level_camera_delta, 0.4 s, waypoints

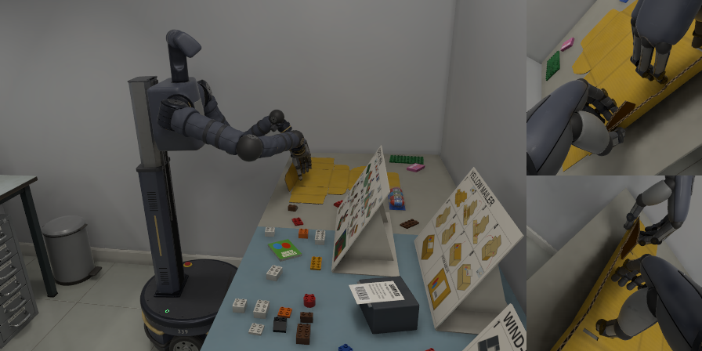R 135 687 1800, 14 99 -2, 14 0 99, 63, tips 15 8 124, 21 87 125, 4 86 125, -12 87 121, -27 89 109. L 133 663 1944, 0 100 0, -94 0 34, 18, tips 15 -33 123, 20 -67 125, 4 -65 124, -12 -66 122, -28 -69 109. Base. Camera 726, -2 36 93, 100 5 0

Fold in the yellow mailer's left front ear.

R510438484503531510501t500499500i500500500m500501500r500500500l500501500 L500445506499508498526t500516502i502484501m500490502r500489500l500490500 B500500500
